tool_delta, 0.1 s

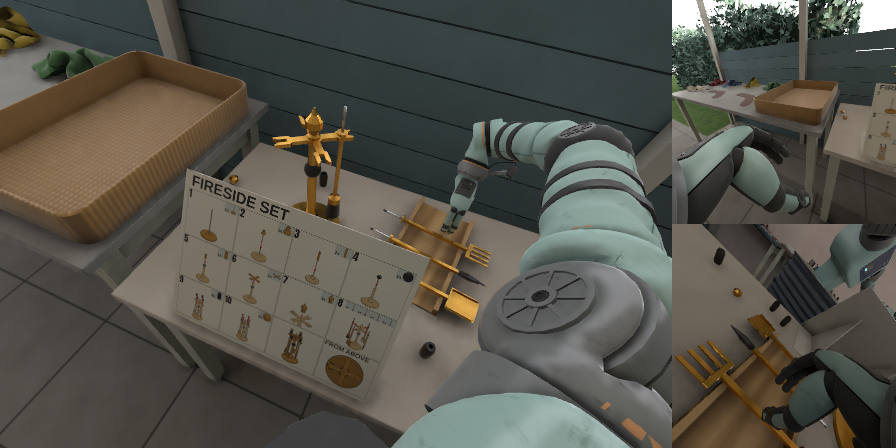R 321 547 486, 0 100 0, -52 0 -86, 30, tips 13 18 105, 20 61 105, 5 60 105. L -528 374 4, 57 76 31, 48 0 -88, 46, tips 13 -10 105, 18 -68 105, 3 -69 105. Base. Head -39 44. Camera 634, 7 76 64, 100 -9 0

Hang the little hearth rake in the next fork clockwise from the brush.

R499499508500500500493t500506500i500495500m500496501 L500500500500500500501t500500500i500501500m500500500 B500500500
